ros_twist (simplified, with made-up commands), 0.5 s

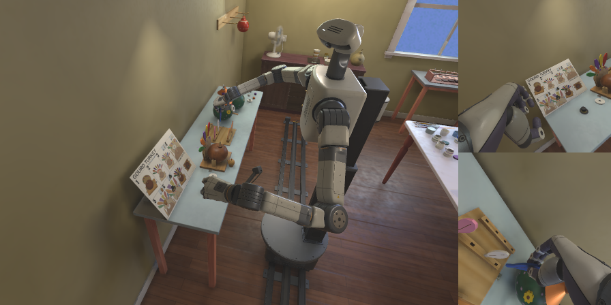R 606 -450 863, -4 -46 -89, 100 -9 0, 0, tips 15 38 124, 24 54 125, 7 53 125, -10 41 58, -22 41 53. L 471 441 1026, 22 -41 -88, -91 25 -34, 13, tips 17 -27 106, 18 -66 108, 7 -44 74, -10 -41 66, -21 -39 60. Base. Camera 349 1047 1708, 9 -77 -63, -99 -15 4

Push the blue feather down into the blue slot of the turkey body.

right_twist: {linear: {x: 0.010, y: 0.158, z: 0.119}, angular: {x: 0.52, y: -0.07, z: 0.00}}
right_gripper: {position: 0.001}
right_thumb: {thumb_x: 0.000, thumb_y: 0.000, thumb_z: 0.000}
right_index: {index_x: 0.000, index_y: 0.000, index_z: 0.000}
right_middle: {middle_x: 0.000, middle_y: 0.000, middle_z: 0.000}
right_ring: {ring_x: -0.002, ring_y: 0.003, ring_z: -0.002}
right_little: {little_x: -0.001, little_y: 0.002, little_z: -0.002}
left_twist: {linear: {x: 0.000, y: 0.000, z: 0.000}, angular: {x: 0.00, y: 0.00, z: 0.00}}
left_gripper: {position: 0.013}
left_thumb: {thumb_x: 0.000, thumb_y: 0.000, thumb_z: 0.000}
left_index: {index_x: 0.000, index_y: 0.000, index_z: 0.000}
left_middle: {middle_x: 0.000, middle_y: 0.000, middle_z: 0.000}
left_ring: {ring_x: 0.000, ring_y: 0.000, ring_z: 0.000}
left_little: {little_x: 0.000, little_y: 0.000, little_z: 0.000}
cmd_vel: {linear: {x: 0.000, y: 0.000}, angular: {z: 0.000}}
